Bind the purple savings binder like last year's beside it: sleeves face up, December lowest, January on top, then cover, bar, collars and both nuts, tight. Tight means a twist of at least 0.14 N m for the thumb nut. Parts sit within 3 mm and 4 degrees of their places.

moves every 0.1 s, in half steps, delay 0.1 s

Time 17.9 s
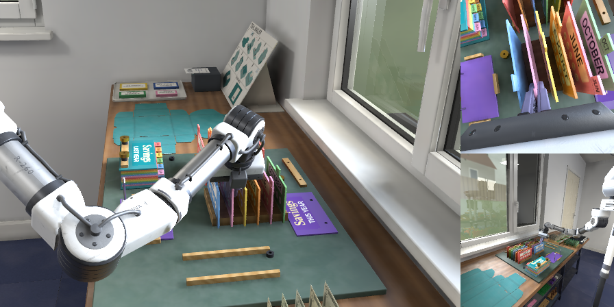C524 R506635499492587548599499517003e455606404

R500408500e526456495
R497400498501500503500e530448497
R489404495499500509500e528450501
R477434488497500520500e520466503
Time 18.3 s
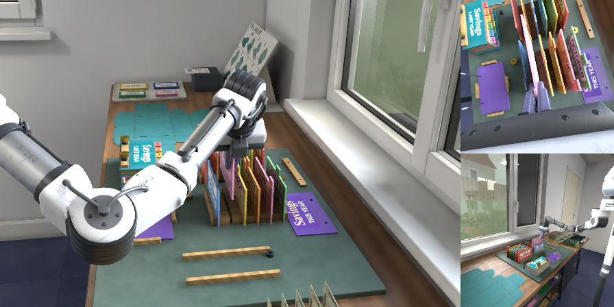C524 R505615499491587548599501517003e461595403

R465468480495500530500e511482502
R459488479494498536500
R459494479496498537500
R458496481496500537500e500492493
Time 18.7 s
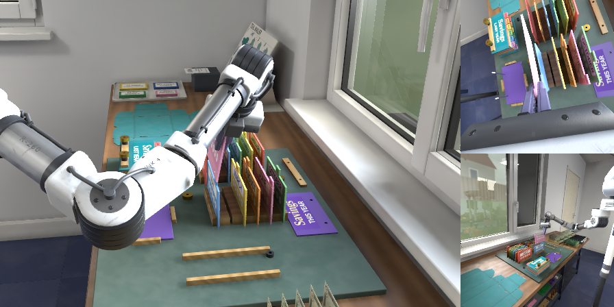C524 R498608495472585545596523517003e462593404

R458496481494500536500e500478481
R458500481492500535500e500476481
R457506482494500536500e498484485
R456512487494500536500e495498490
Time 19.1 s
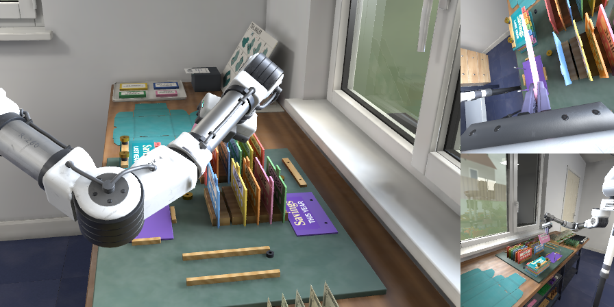C524 R488608491450576542586549514003e462589400

R455516489494500536500e494502491
R454522490494500536500e492502490
R453526492495500535500e490514494
R454530495495498535500e487530501
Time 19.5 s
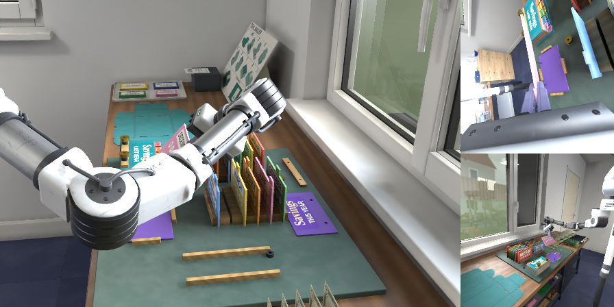C524 R478612488431561539569571511003e460591398

R455530493494498536500e485536505
R455528493494500536500
R457528494492500535500
R461530494493500533500
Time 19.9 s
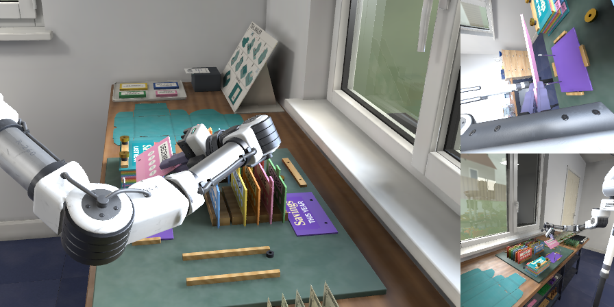C524 R468618487417542537547588508003e456599399

R467532496495500530500
R480534497497500524500
R494532499497500517500
R500518500
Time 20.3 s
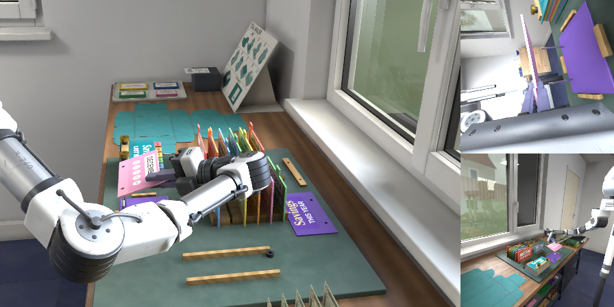C524 R462626486410524535528596505003e453606401

R500506500499500502500
hold
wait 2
R499502502
R499506502e503498502
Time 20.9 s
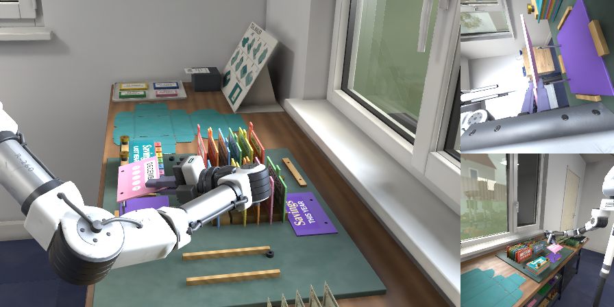C524 R462627486409523535526596504003e453607401

R501510503e503498502
R501510503e502500504
R499510502
R500510500
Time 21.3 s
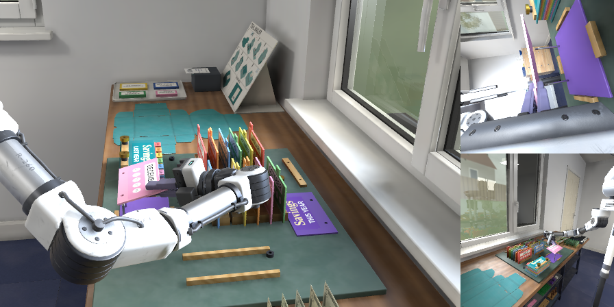C524 R462629487409523535526597504003e453607402

R502510501
R500510500
R500510500
R500510500
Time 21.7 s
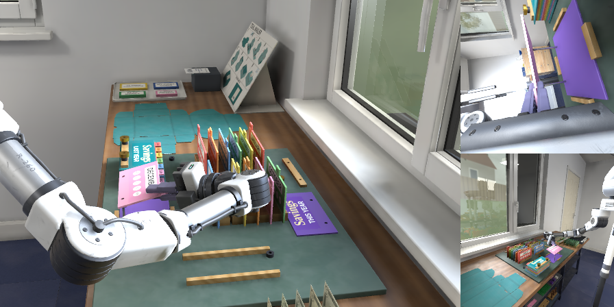C524 R462631487409523535526597504003e453607403

R500508500
R500504500
hold
hold
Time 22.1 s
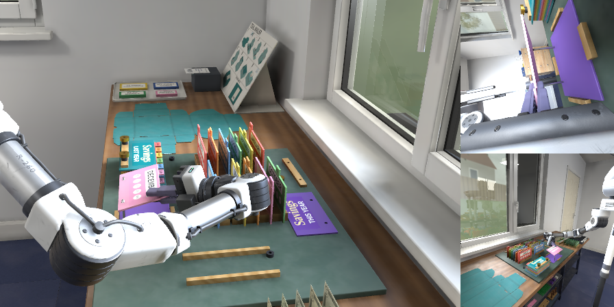C524 R462633487409523535526596504003e453608403

R500520500
R500538500e505498503
R499542502503500499500e512488503
R500536500e508492503
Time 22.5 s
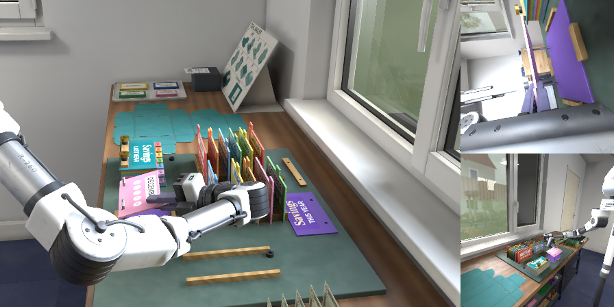C524 R462639487409523535526596505003e454607404

R500522500
hold
hold
hold
hold
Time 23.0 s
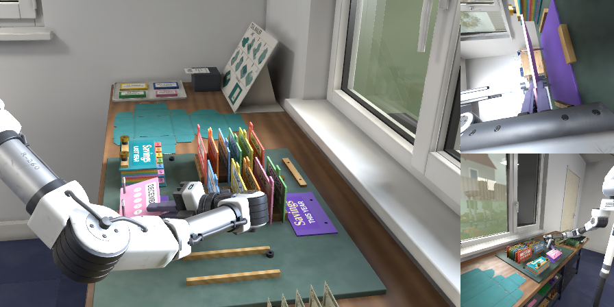C524 R462642487409523535527596505003e454607404

R500500500500500500540
R500500500500500500540
R500500500500500500540
R500500500500500500540
R500500500500500500540
R500500500500500500540
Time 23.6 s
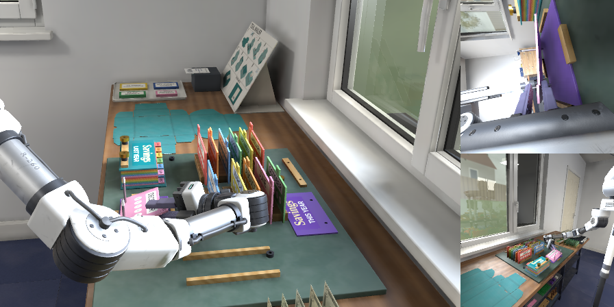C524 R462642487409523535527596505033e454607404

R500500500500500500527
hold
hold
hold
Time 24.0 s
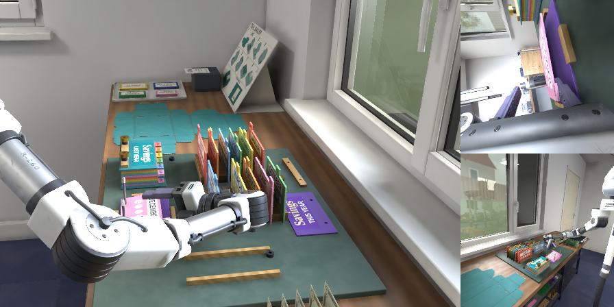C524 R462642487409523535527596505067e454607404

R503498499
R521494492
R543488484499500497494
R549478486502500489500
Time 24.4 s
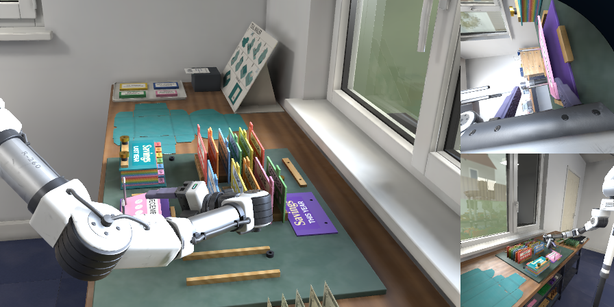C524 R467641485410524535527596505067e456606405

R547470492503500480484
R536466503505500473500e518462490
R523464512507500467482
R515462517506500464500
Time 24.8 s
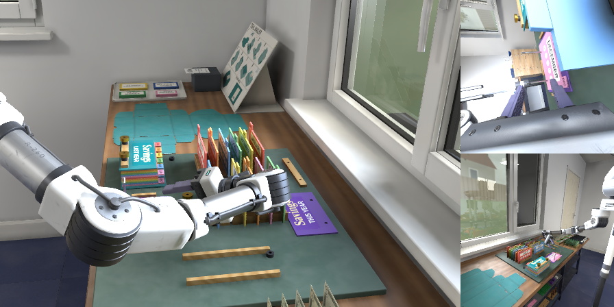C524 R475633486416540536545589508041e459598403

R517462518507500462489
R518462516507500462500
R519462519507502462492e506466480
R522464525506502464500e508464486
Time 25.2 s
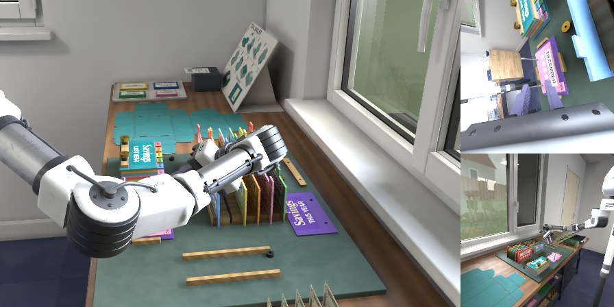C524 R479625490431560539569571512022e461591399

R523470535506500464496e513470499
R528480557506500464500e520476517
R533492579506500464500e529480537
R538502594507500467500e534484552
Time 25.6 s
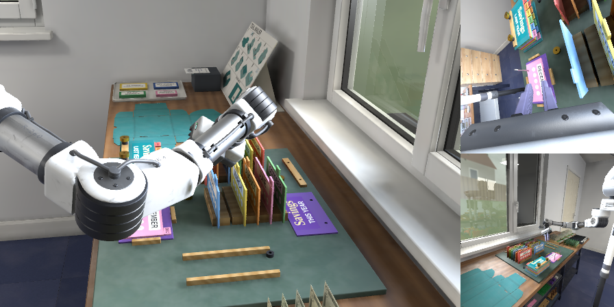C524 R485620502449575542586549515018e465586403

R538508602506502471500e535488562
R539512604506502471500e533488568
R539512604505502470500e531486571
R539512604505502470500e529486575
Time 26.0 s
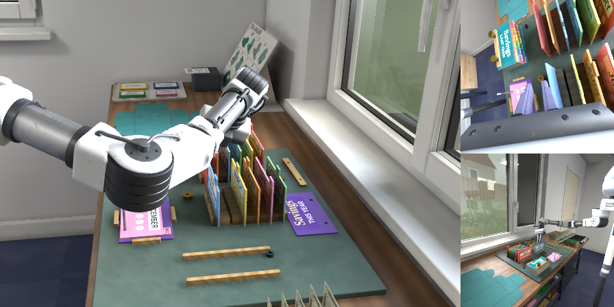C524 R494622524467583545595528517018e473582417

R539512604506500471500e525486577
R536512600505500473500
R536510593504502474500
R527508574504502479500
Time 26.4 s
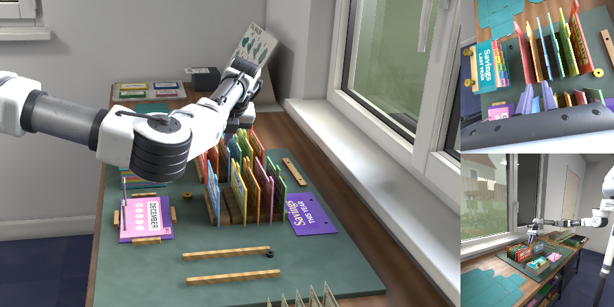C524 R502624546485586548598507518018e477580434

R519506549502502485500
R510504522
R503502507
hold
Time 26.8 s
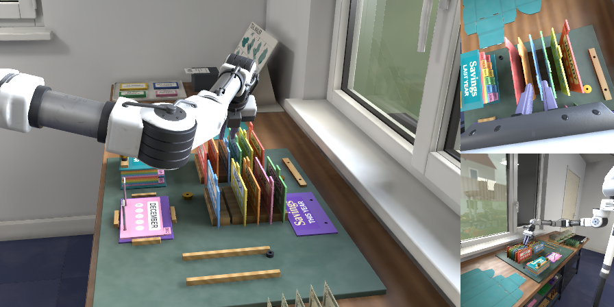C524 R504625553491587549599501517018e478579440

hold
hold
R501516498501500498500e499502497
R503534499e497512498
R504548500e494520499
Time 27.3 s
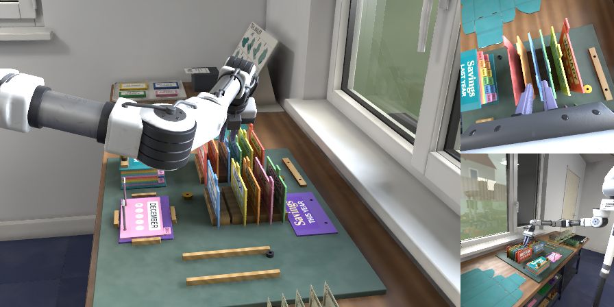C524 R504628552492586550599500517018e477580439

R503552499499502497500
R503542499
R503530499
R503516499
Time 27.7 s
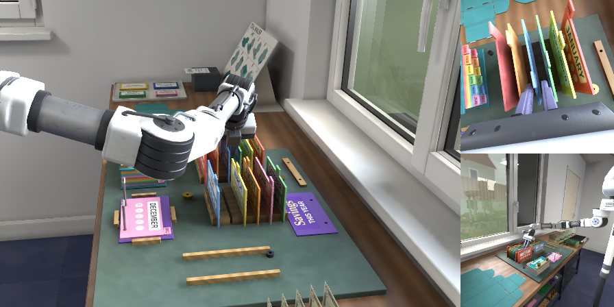C524 R505637552493587549599499516018e476585440

hold
hold
R498500499500500500482
hold
R500500500
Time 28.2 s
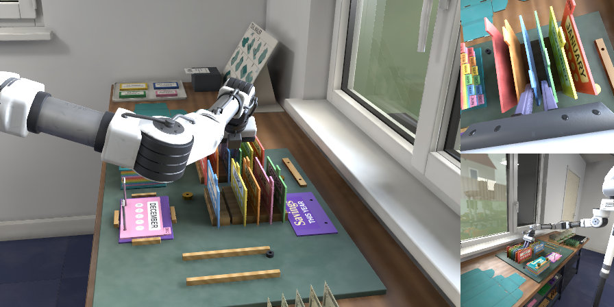C524 R505638552493587549599498516018e476585440

hold
hold
hold
hold
hold
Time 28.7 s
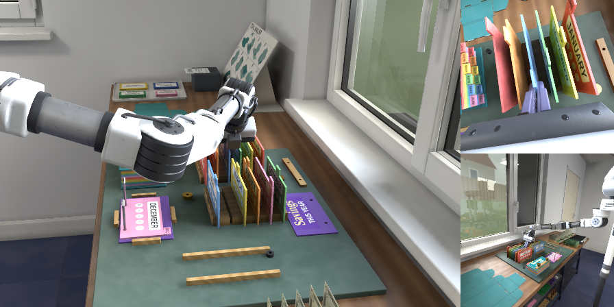C524 R505638552493587549599499517003e476585440

hold
R500494500
R500474500500500500500
R500450500
R498424499e510460495
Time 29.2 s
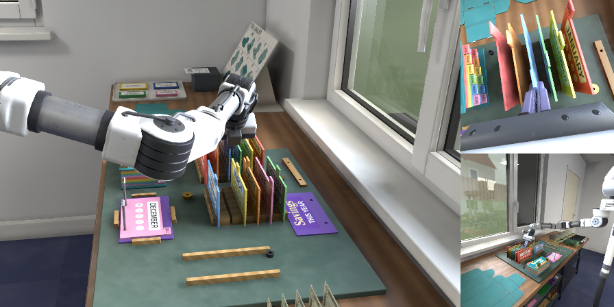C524 R505633552492587549599499517003e477583440

R498406496e511452493
R496400488500500504500e511448490
R490406475499500509500
R476438445497498520500
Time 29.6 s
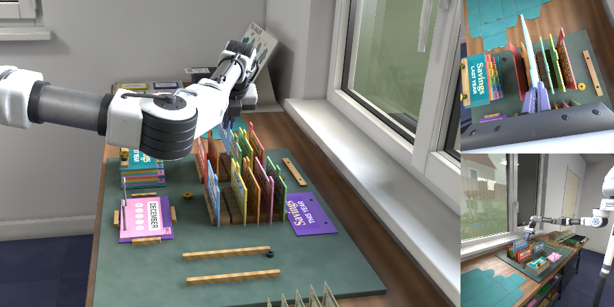C524 R504612549490587549599502516003e479572437

R463472416495498530500
R457490400495500535500e485518427
R456496397494500536500e480520426
R456498397494498536500e477524431
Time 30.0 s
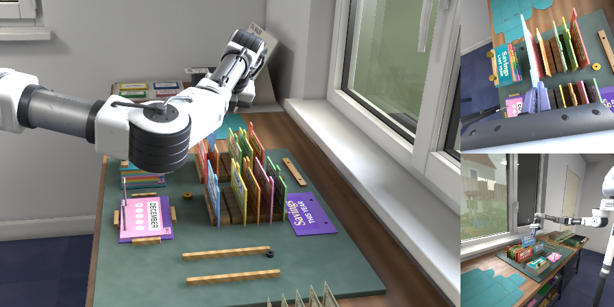C524 R495608529470584546595525516003e476575422

R455498399494498536500e473526434
R455504406493498538500e472528440
R454508415493498538500e471530449
R456516427493500538500e472534459
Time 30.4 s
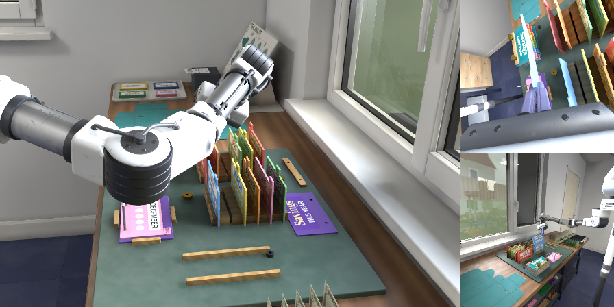C524 R485608509448575542585551515003e470581409

R455522439493500538500e472536469
R454528453494498539500e476538478
R456532461494498539500
R457534464493500538500
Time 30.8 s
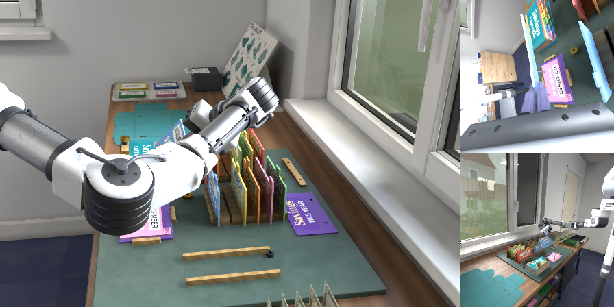C524 R475614498429558539567573512003e464589403

R457532464493500538500
R458532465494500536500
R460532466494498536500e472534487
R467534470493498533500
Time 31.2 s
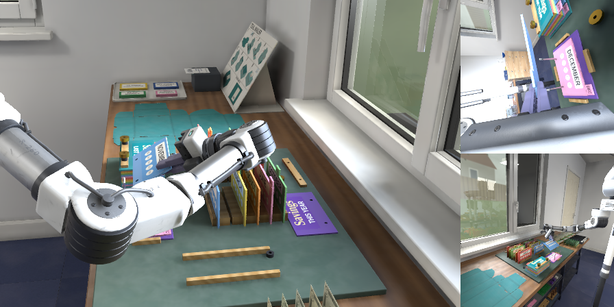C524 R466621490415538537544590508003e458598400

R474536477494500529500
R484536488495500523500
R496532495498500515500
R500520500500500507500
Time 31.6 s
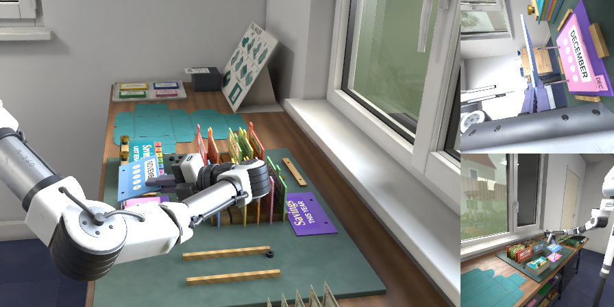C524 R462628487410524536527596505003e454604401

R500508500
hold
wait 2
R499502502
R499506502
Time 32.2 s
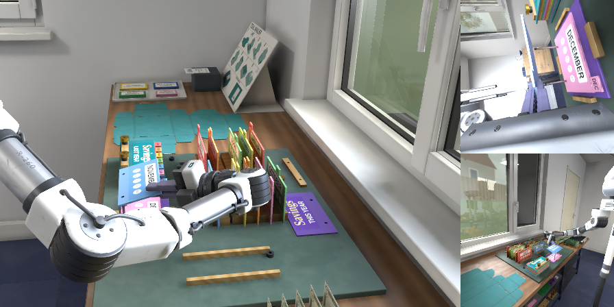C524 R462629487409523536526596505003e454605401

R499510502
R502510501
R500510500
R500510500
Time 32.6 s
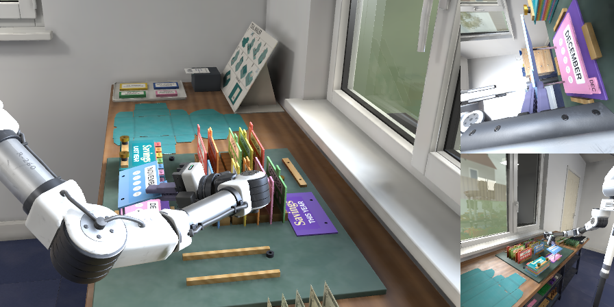C524 R462631487409523536526596505003e454606402

R500508500
hold
hold
hold
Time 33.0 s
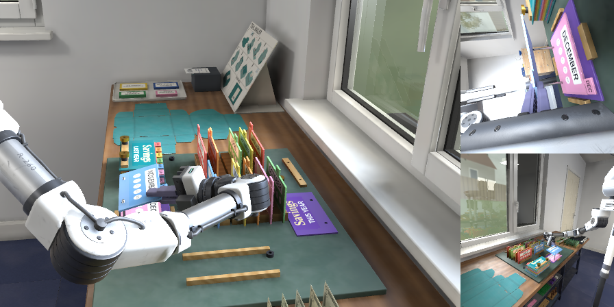C524 R462633487409523536526596505003e453606402

R500520500e501500503
R500538500498500499500
R500542500
R500536500
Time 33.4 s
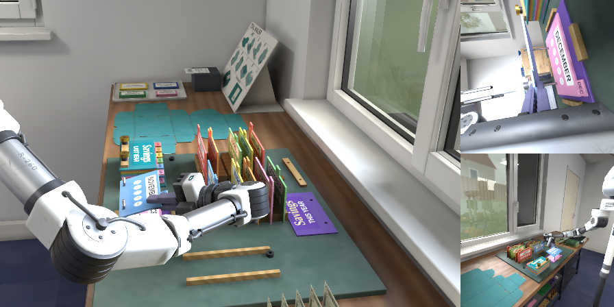C524 R462639487409523535526596504003e453608403

R500522500
hold
hold
hold
R500498500500502500540
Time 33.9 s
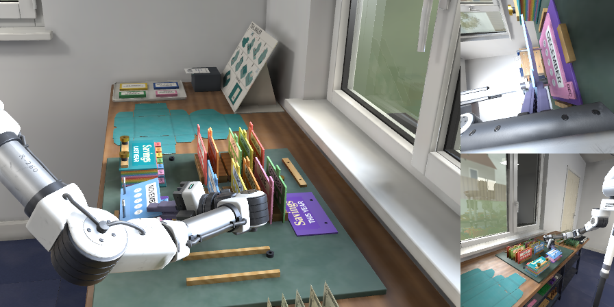C524 R462642487410524535527596504003e453609404

R500500500500502500540
R500500500500500500540
R500500500500500500540
R500500500500500500540
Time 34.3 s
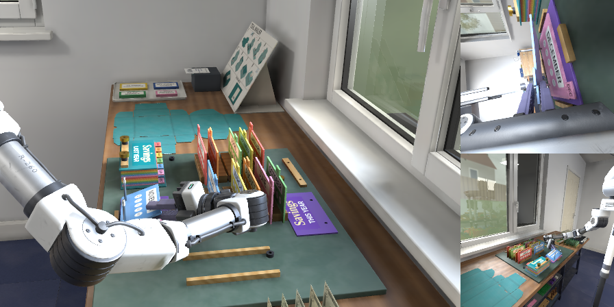C524 R462642487410524536527596504027e453609404

R500500500500500500539
hold
hold
hold
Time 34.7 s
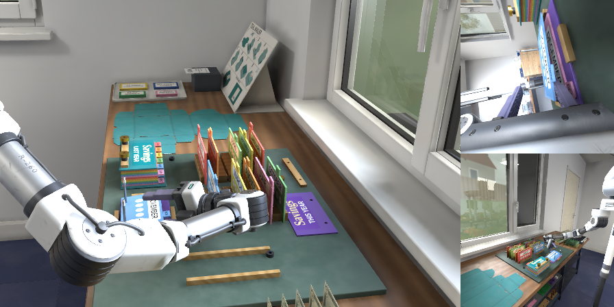C524 R462642487410524536527596504066e453609404

hold
R509496496
R529492487
R545484485500500496495
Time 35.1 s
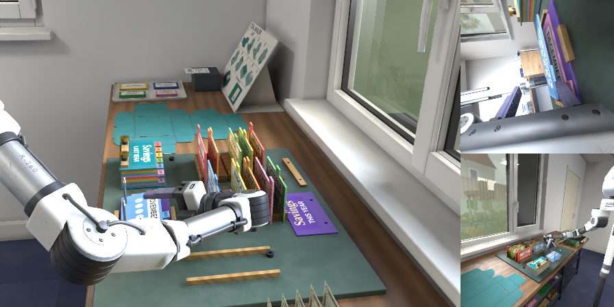C524 R465641486410524536527596504066e454608405

R551478487502500489500e529468506
R544472494504500479486
R529466506505500470500
R517464515507500467482
